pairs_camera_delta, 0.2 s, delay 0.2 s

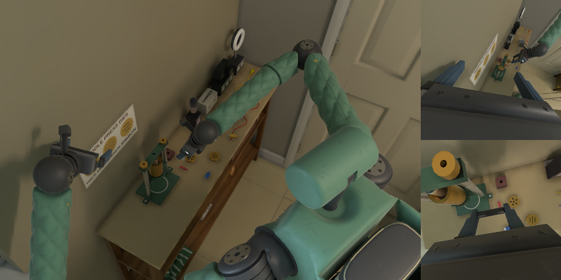R -106 44 1580, -44 34 83, 48 -69 54, 55. L -342 23 1107, 8 -26 96, 97 25 -1, 110. Camera 1467, 3 -60 -80

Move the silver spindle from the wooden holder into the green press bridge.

R: position x=-10 y=-6 z=-98 rotation rx=+0.0 ry=+0.1 rz=-0.1 grip=-11 | L: position x=+0 y=-1 z=+0 rotation rx=+0.0 ry=+0.1 rz=+0.0
